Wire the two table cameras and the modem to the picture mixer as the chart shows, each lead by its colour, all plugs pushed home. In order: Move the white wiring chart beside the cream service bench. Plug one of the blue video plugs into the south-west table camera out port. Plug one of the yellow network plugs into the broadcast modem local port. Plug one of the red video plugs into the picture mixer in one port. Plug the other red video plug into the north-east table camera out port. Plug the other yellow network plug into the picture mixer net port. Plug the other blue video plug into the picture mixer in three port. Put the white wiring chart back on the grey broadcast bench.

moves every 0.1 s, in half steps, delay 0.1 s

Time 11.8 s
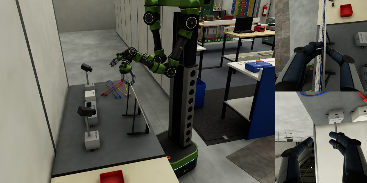C524 R426663786420557485519500402044t500469645i512529647m488529647e549638735 L489635588528569434404520481000t500513642i512498644m488498644e565636646

L591482517494500530500
L591484517493500528500
L589484519493500528500
L583480516495500526500
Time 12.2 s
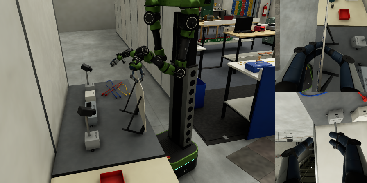C524 R426663786420558485519500402044t500469645i512529647m488529647e549638735 L503632591515571431402503481000t500512642i512498644m488498644e584640650

L567470511495498520500t500477487i500520488m500521487
L552460505497498514500
L535456486497498510500
L524460465
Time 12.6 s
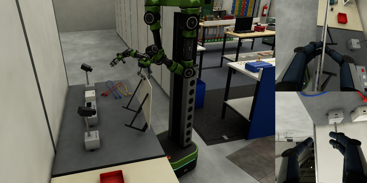C524 R426663786420557485519500402044t500469645i512529647m488529647e549638735 L513627592508571430402491481000t500513642i512498644m488497644e594640653

L519470435
L521482411
L523490395
L524494387498498502500
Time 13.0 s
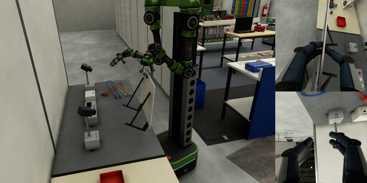C524 R426663786420558485519500402044t500469645i512529647m488529647e549638735 L516623582507571430402490480000t500513642i512498644m488497644e590640652

L524496385
L524496383
L524496383
L522496383
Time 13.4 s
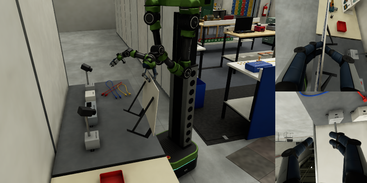C524 R426663786420557485519500402044t500469645i512529647m488529647e549638735 L520623562507571429403490479000t500513642i512498644m488497644e585639647

L522496385500498500500
L524496383
L524496383
L524496383
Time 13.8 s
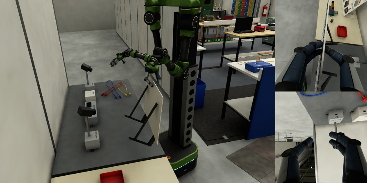C524 R426663786420557485519500402044t500469645i512529647m488529647e549638735 L523623543508571430403490478000t500513642i512498644m488497644e579638637

L522496385498498502500
L522496385
L522496385
L522496393
